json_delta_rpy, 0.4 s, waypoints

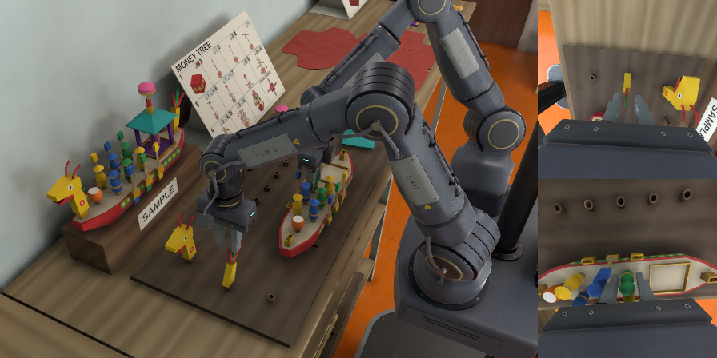R 426 -17 876, 0 0 -100, 0 -100 0, 31. L 487 302 929, 0 0 -100, 100 -1 0, 25. Base. Camera 81 943 1746, 33 -68 -65, -90 -44 0

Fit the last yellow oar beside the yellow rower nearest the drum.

{"right": {"position": {"x": 12.4, "y": -3.7, "z": 54.3}}, "left": {"position": {"x": -0.1, "y": 0.0, "z": 0.1}}, "base": {"forward": 0.3, "left": 0.1, "turn_left": 0.0}}
